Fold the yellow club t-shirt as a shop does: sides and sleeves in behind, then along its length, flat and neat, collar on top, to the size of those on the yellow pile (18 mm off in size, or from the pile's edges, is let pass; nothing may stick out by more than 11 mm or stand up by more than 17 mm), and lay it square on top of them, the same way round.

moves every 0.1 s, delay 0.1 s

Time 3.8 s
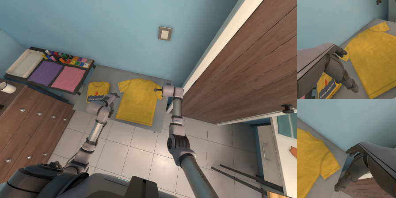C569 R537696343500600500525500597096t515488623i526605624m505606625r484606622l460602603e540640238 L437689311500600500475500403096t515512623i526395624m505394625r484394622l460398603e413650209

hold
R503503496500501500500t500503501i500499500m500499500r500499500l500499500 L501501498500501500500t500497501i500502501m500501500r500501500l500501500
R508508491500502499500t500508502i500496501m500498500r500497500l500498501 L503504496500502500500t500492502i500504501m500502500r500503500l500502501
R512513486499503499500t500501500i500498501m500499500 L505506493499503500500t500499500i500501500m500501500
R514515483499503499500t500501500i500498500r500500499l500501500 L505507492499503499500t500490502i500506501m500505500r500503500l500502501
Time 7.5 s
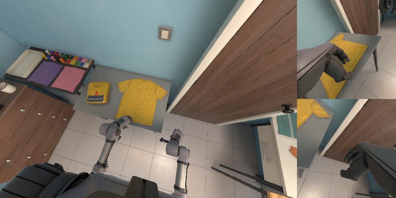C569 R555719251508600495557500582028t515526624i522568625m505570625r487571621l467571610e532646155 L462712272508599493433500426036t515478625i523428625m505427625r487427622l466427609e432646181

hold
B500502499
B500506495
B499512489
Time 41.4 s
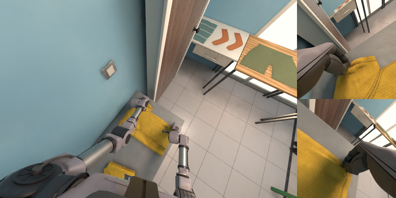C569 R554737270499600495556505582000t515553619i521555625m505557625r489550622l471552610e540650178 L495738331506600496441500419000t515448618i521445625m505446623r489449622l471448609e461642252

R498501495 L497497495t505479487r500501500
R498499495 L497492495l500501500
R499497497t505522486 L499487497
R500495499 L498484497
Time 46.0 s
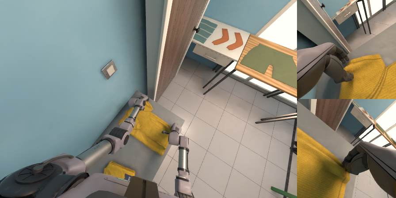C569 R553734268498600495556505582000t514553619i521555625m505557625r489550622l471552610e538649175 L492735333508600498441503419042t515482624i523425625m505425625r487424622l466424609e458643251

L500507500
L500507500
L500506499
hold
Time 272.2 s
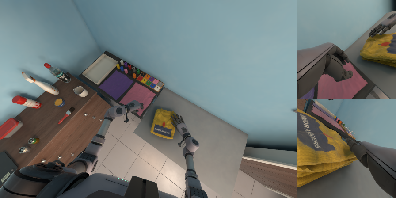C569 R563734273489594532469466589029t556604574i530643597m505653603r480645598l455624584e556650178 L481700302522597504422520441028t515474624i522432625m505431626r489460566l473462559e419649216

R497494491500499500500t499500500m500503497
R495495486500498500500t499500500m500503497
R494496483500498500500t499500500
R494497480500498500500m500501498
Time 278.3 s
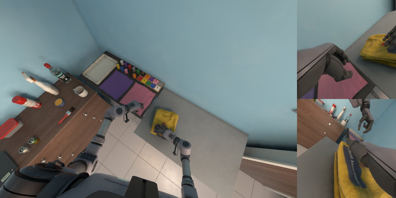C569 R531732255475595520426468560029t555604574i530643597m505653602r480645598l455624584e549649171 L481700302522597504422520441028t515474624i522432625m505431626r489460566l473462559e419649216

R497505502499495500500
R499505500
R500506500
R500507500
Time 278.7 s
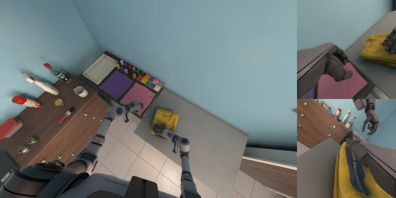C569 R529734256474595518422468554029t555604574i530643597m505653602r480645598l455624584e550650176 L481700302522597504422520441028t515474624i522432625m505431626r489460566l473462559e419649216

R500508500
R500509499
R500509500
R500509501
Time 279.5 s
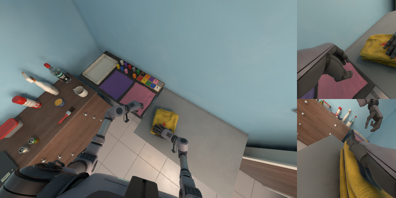C569 R529741256474595518422468554029t555604574i530643597m505653602r480645598l455624584e550651181 L481700302522597504422520441028t515474624i522432625m505431626r489460566l473462559e419649216

R500508500500500500500
hold
Rr500499499
hold
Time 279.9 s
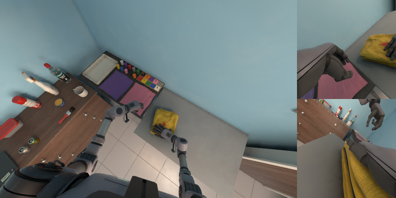C569 R529744256473595518422468554029t555604574i530643597m505654601r480645597l455624584e550651184 L481700303522597504422520441028t515474624i522432625m505431626r489460566l473462559e419649216

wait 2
Rr500499502
Rr500498502
Rm500500501r500499502
Rr500500501
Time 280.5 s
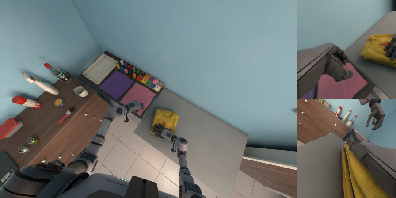C569 R529744256474595518422468554029t555604574i530643597m505654602r480644597l455624584e550651184 L481700303522597504422520441028t515474624i522432625m505431626r489460566l473462559e419649216

Rr500500501
Rr500500501
R500496500m500499500
R500490500
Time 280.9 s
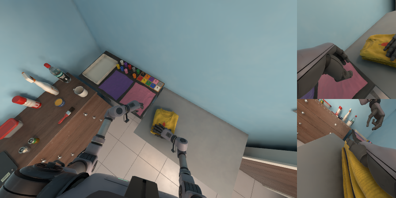C569 R529744256474595518422468554030t555604574i530643597m505654602r480645597l455624584e550651183 L481700303522597504422520441028t515474624i522432625m505431626r489460566l473462559e419649216

R500487499m500500499
R500487500m500499500
R500488500m500499500r500500499
R500488500m500503495
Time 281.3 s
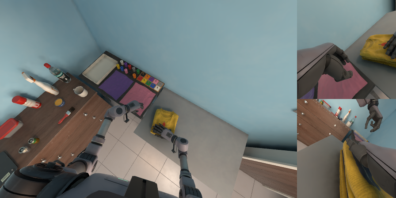C569 R529739256474595518422468554027t555604574i530643597m505649607r480645598l455624584e550651178 L481700302522597504422520441028t515474624i522432625m505431626r489460566l473462559e419649216

R500487500
R500487500
R500488500
R501488500
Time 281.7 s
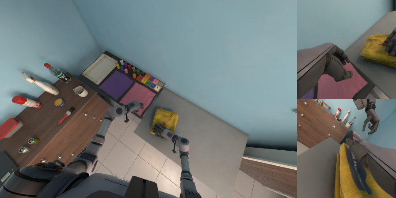C569 R529733256474595518422468554028t555604574i530643597m505650606r480645597l455624584e550650174 L481700303522597504422520441028t515474624i522432625m505431626r489460566l473462559e419649216

R503487501500503500500
R505488500499505500500m500499500
R508488499498507500500m500503496
R512487500499507500500
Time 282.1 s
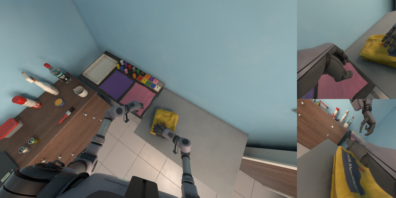C569 R530729256475595518424469557027t555604574i530643597m505650607r480645597l455624584e550649171 L481700302522597504422520441028t515474624i522432625m505431626r489460566l473462559e419649216

R517487500499507500500
R521487501498506500500
R522488501498506501500
R524488501499507500500
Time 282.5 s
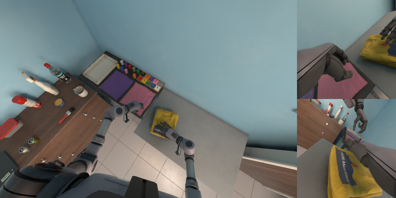C569 R539722256476595518431470566028t555604574i530643597m505650606r480645597l455624584e556647166 L481700302523597504422520441028t515474624i522432625m505431626r489460566l473462559e419649216

R525488501499507500500
R525488502499507500500
R524489502499507500500
R523490501498506500500
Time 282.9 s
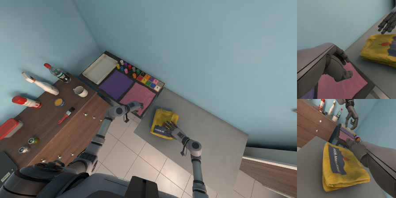C569 R549717257478596519438471573028t555604574i530643597m505650606r480645597l455624584e563645162 L481700303523597504422521441028t515474624i522432625m505431626r489460566l473462559e419649216

R523489502498506500500
R522490504498507500500
R522490504498507501500
R522490504498506501500
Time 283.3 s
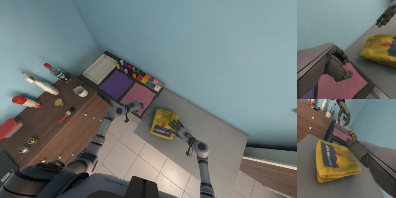C569 R558713258479596518445473579028t555604574i530643597m505650606r480645597l455624584e568643161 L481700303523597504422521441028t515474624i522432625m505431626r489460566l473462559e419649216

R523491504498506500500
R523491505498507500500
R523491505498507501500
R524492506498506501500
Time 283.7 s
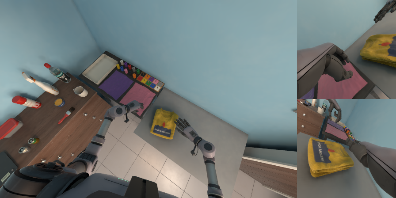C569 R568709259480596517453475585028t555604574i530643597m505650606r480645597l455624584e576641160 L481700302523597504422521441028t515474624i522432625m505431626r489460566l473462559e419649216

R525492506498506501500
R524492506498507501500
R525493506497507500500
R524493507498506500500
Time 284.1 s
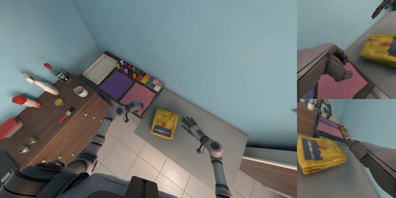C569 R578706262479597516462477590028t555604574i530643597m505650606r480645597l455624584e583638162 L481700303523597504422521441028t515474624i522432625m505431626r489460566l473462559e419649216

R516495505499504500500
hold
hold
hold
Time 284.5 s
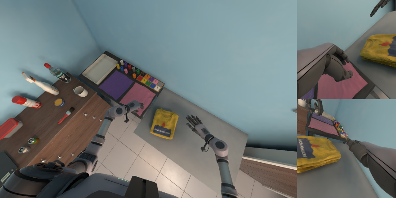C569 R585704264480597515468479592028t555604574i530643597m505650606r480645597l455624584e587636163 L481700302522597504422520441028t515474624i522432625m505431626r489460566l473462559e419649216

hold
Rt509494503i500496504r500500501
Rt522470518i498486514m500492506r501495505l500499501
Rt516440537i497476521m500475515r502485514l501494507
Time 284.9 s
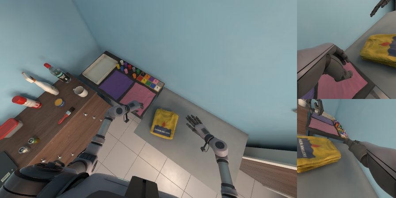C569 R585704264480597515468479592032t565596579i530638602m505648608r480644599l455623584e587636163 L481700303522597504422520441028t515474624i522432625m505431626r489460566l473462559e419649216

Rt485416546i496469521m500466516r503474519l503487513
Rt446412533i497477513m500469510r503469518l503485514
Rt448441515i498486507l503485512
Rt467467500m500490501r501487505l502490507
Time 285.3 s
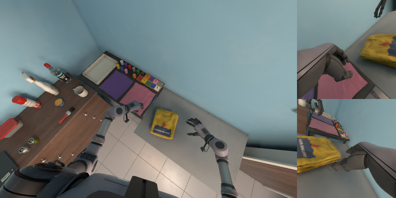C569 R585704264480597515468479592093t532500626i526605625m505611625r483611620l459608599e587636163 L481700303522597504422520441028t515474624i522432625m505431626r489460566l473462559e419649216

Rt487487497
Rt491497499i500499500m500495500r500496501l501497502
R501503504500496499500l501497502
R501507509501492498500r500498500l500499501
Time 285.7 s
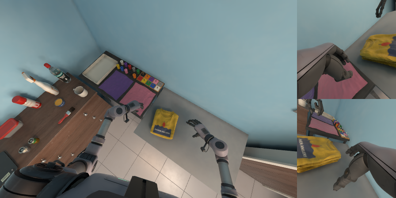C569 R585704264481597514466480592096t516489623i526604625m505605625r484605622l460601603e587637164 L481700302522597504422520441028t515474624i522432625m505431626r489460566l473462559e419649216

R501508512502491497500
R501509511502491497500
R502509510501491496500
R502509510501491496500
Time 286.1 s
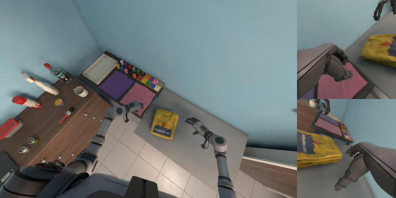C569 R586708269483598514453479586096t515490624i526604625m505604625r484604622l461601604e586640172 L481700302522597504422520441028t515474624i522432625m505431626r489460566l473462559e419649216

R502509509501491497500
R501509509501491497500
R501508509502491497500
R501509508502490496500
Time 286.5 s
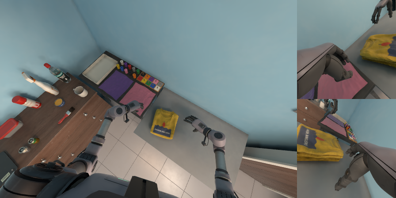C569 R586712273486598514440480578096t515490624i526604625m505604625r484604622l461601604e585642180 L481700303522597504422520441028t515474624i522432625m505431626r489460566l473462559e419649216

R501509507501491496500
R501509507501491497500
R501510507501491497500
R501510506501491497500
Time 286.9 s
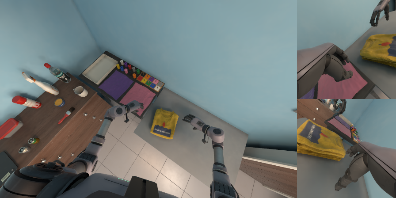C569 R587716275488598515430481569096t515490624i526604625m505604625r484604622l461601604e584643186 L481700303522597504422520441028t515474624i522432625m505431626r489460566l473462559e419649216

R501510505502492497500
R501510506502493498500
R502511506502493498500
R502510505501493498500
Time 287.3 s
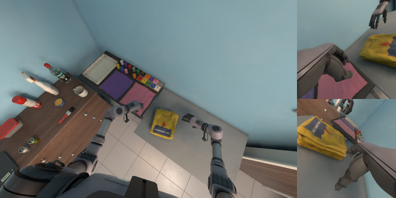C569 R587721278490598516421482559096t515490624i526604625m505604625r484604622l461601604e583643196 L481700303522597504422520441028t515474624i522432625m505431626r489460566l473462559e419649216

R501510504501494498500
R501511505502494498500
R501511504502493498500
R501510504501493498500
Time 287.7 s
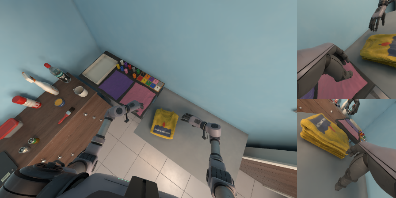C569 R588725280491598518415483550096t515490624i526604625m505604625r484604622l461601604e583643203 L481700303522597504422520441028t515474624i522432625m505431626r489460566l473462559e419649216

R500510503501494498500
R499510503502494498500
R498509501501496499500
R497509501
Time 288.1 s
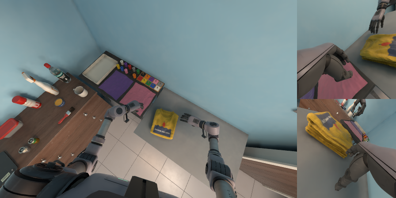C569 R588730281492598519411484543096t515490624i526604625m505604625r484604622l461601604e583641210 L481700303522597504422520441028t515474624i522432625m505431626r489460566l473462559e419649216

R497509501
R497509501
R497506501
R496504501
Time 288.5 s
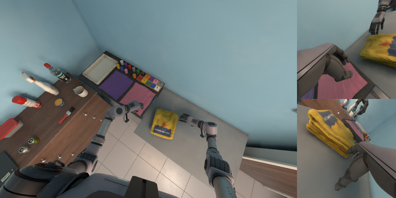C569 R586733282492598519411484543096t515490624i526604625m505604625r484604622l461601604e582641213 L481700303522597504422520441028t515474624i522432625m505431626r489460566l473462559e419649216

R496503501
R496501501
R497500501
R496500501
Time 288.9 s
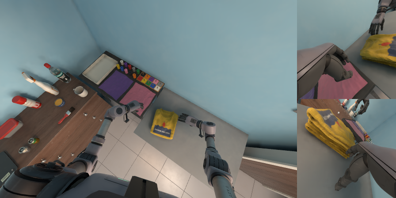C569 R585734282492598519411485543096t515490624i526604625m505604625r484604622l461601604e581641214 L481700302522597504422520441028t515474624i522432625m505431626r489460566l473462559e419649216

R496500501
R496500501
R496500501
R496500501
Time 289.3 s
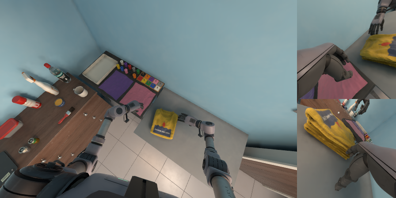C569 R583734283492598519411485543096t515490624i526604625m505604625r484604622l461601604e580642213 L481700302522597504422520441028t515474624i522432625m505431626r489460566l473462559e419649216

R495500501
R495500501
R495500502
R496500502
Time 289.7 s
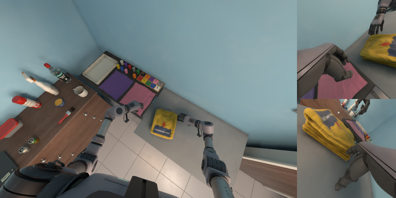C569 R581734283492598519411485543096t515490624i526604625m505604625r484604622l461601604e579642212 L481700302522597504422520441028t515474624i522432625m505431626r489460566l473462559e419649216

R496500502
R495500501
hold
hold
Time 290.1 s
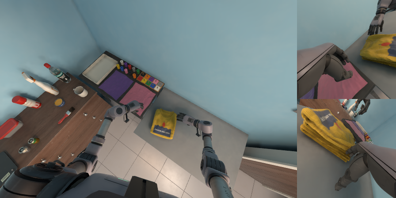C569 R579734284492598519411485543096t515490624i526604625m505604625r484604622l461601604e578643212 L481700302522597504422520441028t515474624i522432625m505431626r489460566l473462559e419649216

hold
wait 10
R504500500
R508500499
R509499498
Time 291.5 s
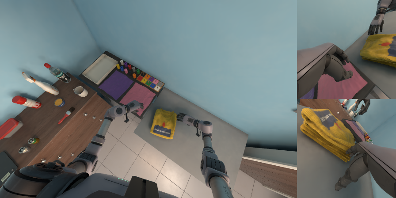C569 R580734284492598519411485543096t515490624i526604625m505604625r484604622l461601604e579642213 L481700302522597504422520441028t515474624i522432625m505431626r489460566l473462559e419649216

R508499498
R508499498
R508499498
R507499497
